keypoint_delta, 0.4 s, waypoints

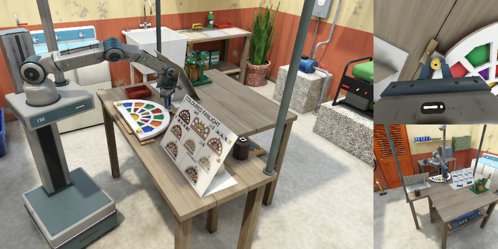R -95 816 1527, 0 100 -1, -41 -1 -91, 25. Base. Camera 870, 1 53 85, 100 -3 0

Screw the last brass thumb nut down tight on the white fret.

R499498501542499474462500529 B500500501
